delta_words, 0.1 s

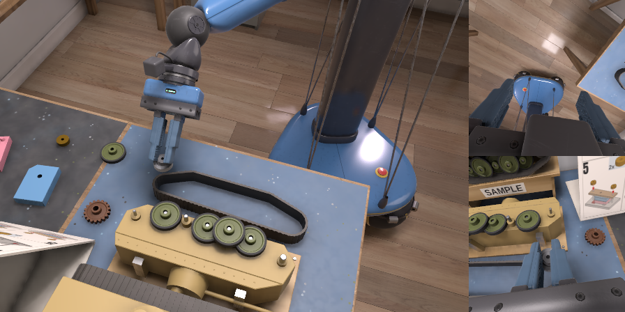R -103 561 431, -17 59 -79, -98 -1 21, 16. L 472 360 329, 0 100 0, -100 0 -4, 94. Base. Camera 684, 3 79 61, 100 -4 0

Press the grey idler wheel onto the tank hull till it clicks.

R left 18 up 23 near 39 tipaway 0 close 16 L right 1 B500500500
